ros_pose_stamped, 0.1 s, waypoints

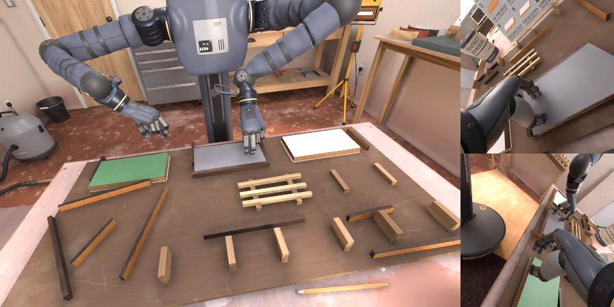R 373 -244 95, -1 0 -100, 0 100 0, 30, tips 15 24 124, 24 70 125, 6 70 125, -10 40 66, -21 39 60. L 445 65 48, -5 0 -100, -100 0 5, 39, tips 15 -19 125, 24 -73 125, 6 -74 125, -10 -40 66, -22 -39 60. Base. Camera 1009 -45 482, -78 7 -63, 14 99 -6
right_pose: {position: {x: 0.3726, y: -0.2442, z: 0.0949}, orientation: {x: -0.002, y: -1.000, z: 0.000, w: 0.003}}
right_gripper: {position: 0.0305}
right_thumb: {thumb_x: 0.0153, thumb_y: 0.0245, thumb_z: 0.1240}
right_index: {index_x: 0.0237, index_y: 0.0698, index_z: 0.1253}
right_middle: {middle_x: 0.0064, middle_y: 0.0700, middle_z: 0.1252}
right_ring: {ring_x: -0.0099, ring_y: 0.0400, ring_z: 0.0658}
right_little: {little_x: -0.0211, little_y: 0.0393, little_z: 0.0597}
left_pose: {position: {x: 0.4450, y: 0.0652, z: 0.0480}, orientation: {x: 0.708, y: -0.706, z: -0.016, w: 0.018}}
left_gripper: {position: 0.0392}
left_thumb: {thumb_x: 0.0154, thumb_y: -0.0195, thumb_z: 0.1247}
left_index: {index_x: 0.0236, index_y: -0.0735, index_z: 0.1253}
left_middle: {middle_x: 0.0061, middle_y: -0.0740, middle_z: 0.1249}
left_ring: {ring_x: -0.0102, ring_y: -0.0401, ring_z: 0.0661}
left_little: {little_x: -0.0215, little_y: -0.0387, little_z: 0.0597}
base: {forward: 0.0000, left: 0.0000, turn_left: 0.000}

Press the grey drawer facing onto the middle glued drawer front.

right_pose: {position: {x: 0.3728, y: -0.2437, z: 0.0952}, orientation: {x: 0.000, y: -1.000, z: -0.004, w: 0.001}}
right_thumb: {thumb_x: 0.0155, thumb_y: 0.0249, thumb_z: 0.1238}
right_middle: {middle_x: 0.0065, middle_y: 0.0694, middle_z: 0.1251}
right_ring: {ring_x: -0.0100, ring_y: 0.0399, ring_z: 0.0658}
right_little: {little_x: -0.0215, little_y: 0.0394, little_z: 0.0591}
left_pose: {position: {x: 0.4451, y: -0.0021, z: 0.0538}, orientation: {x: 0.708, y: -0.706, z: -0.018, w: 0.019}}
left_gripper: {position: 0.0397}
left_thumb: {thumb_x: 0.0149, thumb_y: -0.0201, thumb_z: 0.1246}
left_index: {index_x: 0.0240, index_y: -0.0734, index_z: 0.1257}
left_middle: {middle_x: 0.0061, middle_y: -0.0736, middle_z: 0.1258}
left_ring: {ring_x: -0.0105, ring_y: -0.0402, ring_z: 0.0654}
left_little: {little_x: -0.0213, little_y: -0.0386, little_z: 0.0598}
